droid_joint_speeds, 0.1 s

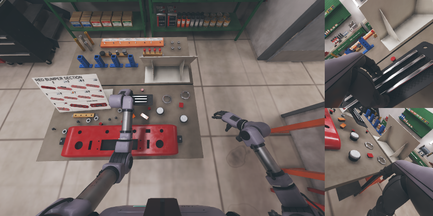R joints -20 49 114 59 -50 -22, 390 -391 142, 3 1 -100, 82 57 3, 96, tips 15 -12 123, 26 105 124, 5 106 125, -16 106 122, -40 102 103. L joints 16 -5 83 -5 -61 1, 585 239 118, 3 0 -100, -100 -1 -3, 47, tips 15 -14 124, 23 -76 125, 5 -76 125, -12 -43 56, -28 -40 51. Torso joints 668. Base. Head 0 69. Camera 216 0 875, 36 0 -93, 0 -100 0

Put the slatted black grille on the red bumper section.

[-0.01, 0.00, 0.00, 0.00, 0.01, 0.00, 0.00, 0.000, 0.000, 0.000, 0.000, 0.000, 0.000, 0.000, 0.000, 0.000, 0.000, 0.000, 0.000, 0.000, 0.000, 0.000, -0.66, 0.08, 0.87, 0.11, -0.20, -0.06, 0.66, 0.000, 0.000, 0.000, 0.000, 0.000, 0.000, 0.000, 0.000, 0.000, 0.000, 0.000, 0.000, 0.000, 0.000, 0.000, 0.000, 0.000, 0.000, 0.00, 0.00, 0.00]
